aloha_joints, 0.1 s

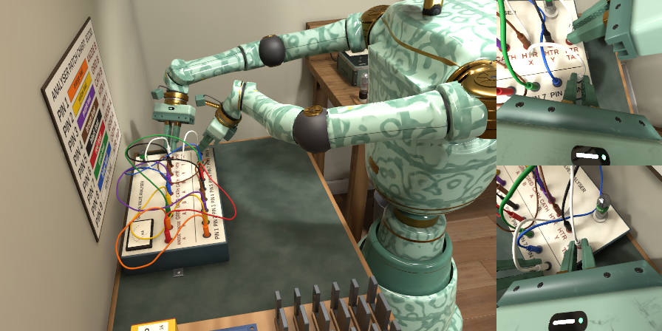R joints 81 26 -72 45 126 -75 -39, 682 -178 90, 25 58 -78, 93 -38 1, 10. L joints 86 -11 -93 61 66 -71 81, 592 -165 89, 58 -25 -77, -38 -92 1, 10. Torso joints 327. Base. Camera 576 848 699, -9 -82 -56, -99 15 -6
[1.495, -0.198, -1.618, 1.060, 1.155, -1.245, 1.414, 0.09, 1.420, 0.461, -1.260, 0.784, 2.205, -1.315, -0.674, 0.09, 0.327, 0.000, 0.000, 0.000]

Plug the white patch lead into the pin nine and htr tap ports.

[1.470, -0.216, -1.624, 1.007, 1.157, -1.215, 1.376, 0.00, 1.404, 0.431, -1.255, 0.728, 2.202, -1.315, -0.710, 0.00, 0.326, 0.000, 0.000, 0.000]
